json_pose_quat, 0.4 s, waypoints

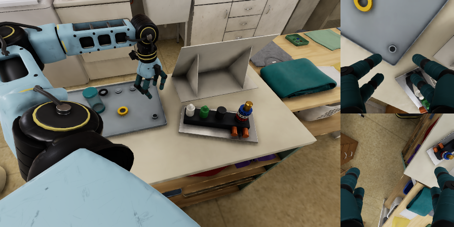R 540 -178 489, 0 0 -100, 0 100 0, 112, tips 19 -66 131, 19 66 131, -19 66 131, -19 -66 131. L 375 437 157, 1 -2 -100, 100 9 0, 46, tips 19 31 131, 19 -31 131, -19 -31 131, -19 31 131. Base. Head 46 52. Camera 105 56 597, 42 44 -79, 72 -69 0
{"right": {"position": [0.540, -0.178, 0.489], "rotation": [0.001, 0.000, -1.000, 0.000], "gripper": 0.112, "thumb": [0.019, -0.066, 0.131], "index": [0.019, 0.066, 0.131], "middle": [-0.019, 0.066, 0.131], "ring": [-0.019, -0.066, 0.131]}, "left": {"position": [0.375, 0.437, 0.157], "rotation": [0.008, 0.675, 0.738, -0.005], "gripper": 0.046, "thumb": [0.019, 0.031, 0.131], "index": [0.019, -0.031, 0.131], "middle": [-0.019, -0.031, 0.131], "ring": [-0.019, 0.031, 0.131]}, "base": [0.000, 0.000, 0.000], "head": [0.806, 0.907]}

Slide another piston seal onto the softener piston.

{"left": {"position": [0.309, 0.588, 0.148], "rotation": [0.003, 0.784, 0.620, -0.001]}, "head": [0.804, 0.907]}
